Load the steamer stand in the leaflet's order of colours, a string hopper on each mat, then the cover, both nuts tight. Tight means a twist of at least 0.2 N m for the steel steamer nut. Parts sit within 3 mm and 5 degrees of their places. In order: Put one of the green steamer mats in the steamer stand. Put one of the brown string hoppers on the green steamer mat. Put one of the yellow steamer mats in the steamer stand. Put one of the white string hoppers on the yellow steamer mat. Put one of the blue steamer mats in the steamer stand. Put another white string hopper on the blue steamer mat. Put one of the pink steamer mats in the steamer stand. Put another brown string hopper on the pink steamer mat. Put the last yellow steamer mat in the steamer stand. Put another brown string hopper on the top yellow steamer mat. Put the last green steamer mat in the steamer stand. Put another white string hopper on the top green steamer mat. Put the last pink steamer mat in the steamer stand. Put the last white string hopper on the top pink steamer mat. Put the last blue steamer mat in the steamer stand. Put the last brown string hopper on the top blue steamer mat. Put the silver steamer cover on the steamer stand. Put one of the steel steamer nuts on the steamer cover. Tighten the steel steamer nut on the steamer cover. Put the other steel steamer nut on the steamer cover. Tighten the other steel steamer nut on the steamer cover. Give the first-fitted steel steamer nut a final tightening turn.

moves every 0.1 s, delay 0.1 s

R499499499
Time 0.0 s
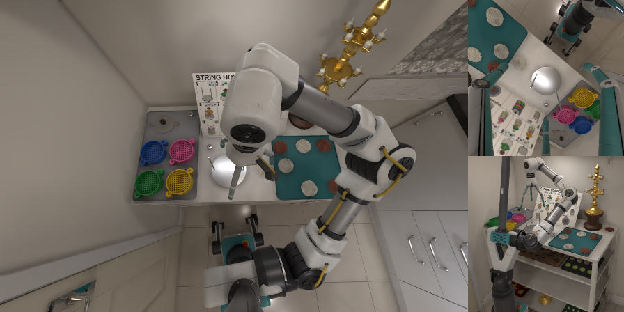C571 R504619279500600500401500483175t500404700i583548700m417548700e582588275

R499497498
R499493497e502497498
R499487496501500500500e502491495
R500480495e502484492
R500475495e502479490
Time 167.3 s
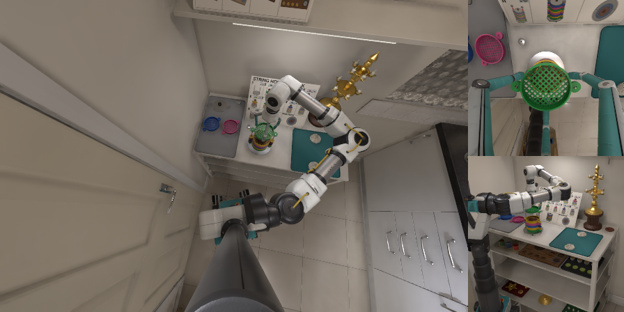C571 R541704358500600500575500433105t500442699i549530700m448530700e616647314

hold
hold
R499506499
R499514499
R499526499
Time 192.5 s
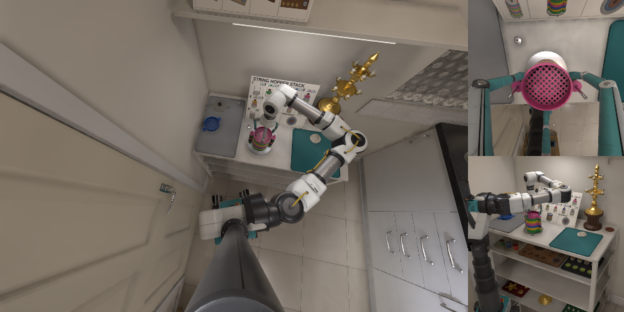C571 R541715358500600500574500432105t500443699i551531699m449531699e617651313

Rt500499500i501500500m499500500
Rt500499500i501500500m499500500
Rt500498500i501500500m499501500
Rt500498500i502501500m499501500
Rt500493500i505502500m496502500
Rt500495500
Ri501500500m498500500
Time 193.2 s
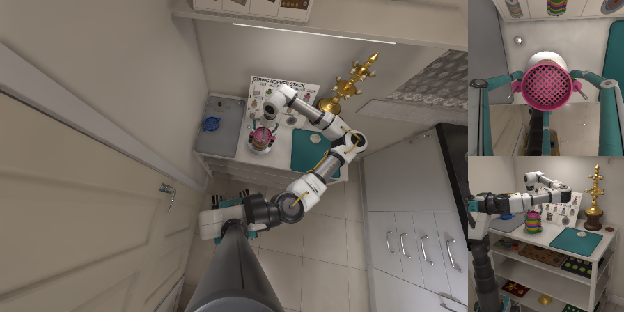C571 R541716358500600500574500432117t500436699i556533700m444533699e617651313

Rm500499500
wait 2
R499491498
R499482498
R500471498
R500464499t500504500i498498500m503498500
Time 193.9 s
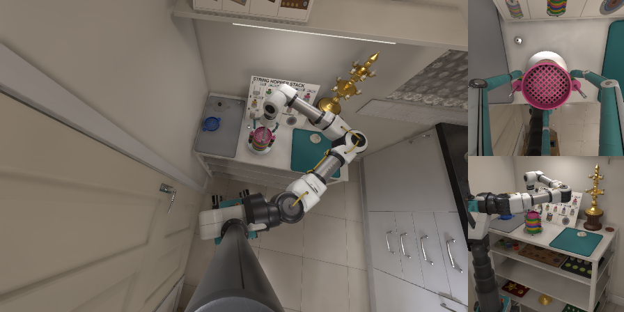C571 R541714358500600500574500432118t500435699i557533699m443533699e617651313

R504460500t500510500i493496500m508496500
R510463500t500513500i489494500m511494500
R523476502500499500500t500513500i489494500m511494500
R537493502500498500500t500506500i491495500m505497500
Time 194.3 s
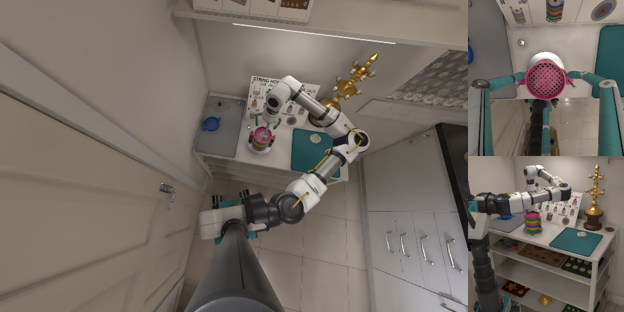C571 R542702358500600501574500432100t500445699i550529699m451528699e617647313

R550509504500497500500t500504500i496497500m505497500e526504467
R557518504500496500500t500503500i497498500m504498500
R561523505500496500500t500510499i490494499m512493499
R563525505500496500500t500502500i497499500m502499500
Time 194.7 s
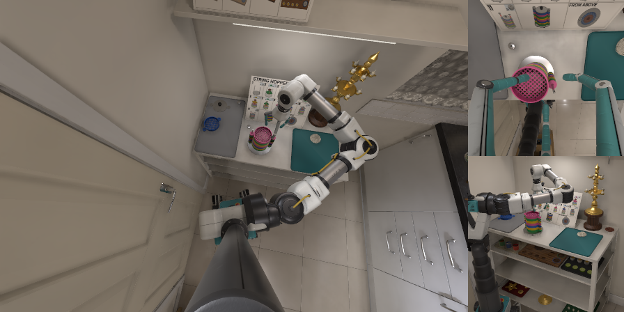C571 R556703360500600500576500435082t500453699i542524699m459524699e624648304

R564526505500496499500t500497501i502501501m498501501
R564526505500496499500i505503501m495503501
R564526506500496499500
R564526506501496500500t500499500
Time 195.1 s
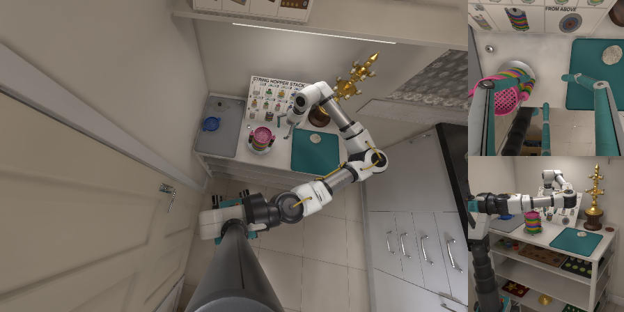C571 R577711362500600500579500438079t500454700i540523700m460523700e631651292

R564526505501496500500
R564526505501496500500
R564526505500496499500
R564526506500496499500
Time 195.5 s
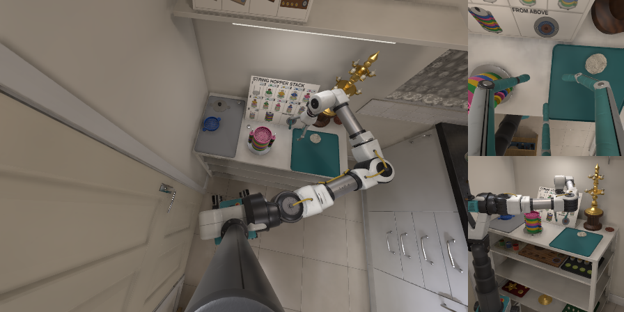C571 R598720364499600500581501442081t500453700i540523700m460523700e634652283

R563525506501496499500
R563525505501496499500
R562526505501496499500
R560527505501496499500
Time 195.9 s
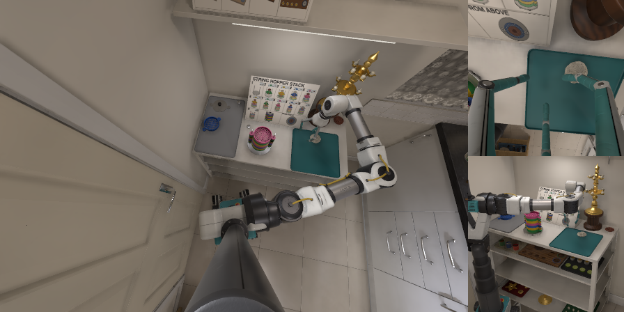C571 R618729367499600500584500446081t500453700i540523700m460523700e636653279

R551528504
R540529502501497499500
R525528501
R513524500
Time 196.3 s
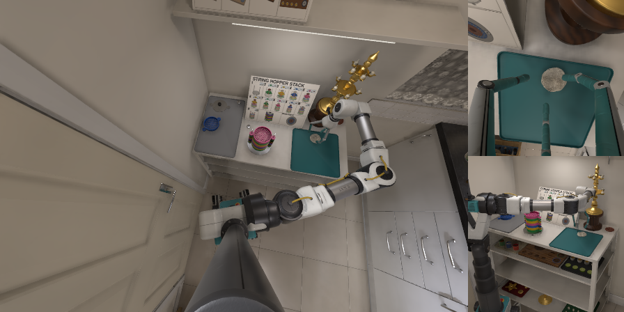C571 R636739369499600500586500449081t500453700i540523700m460523700e635654279

R505516500
hold
hold
R499499498500500500500
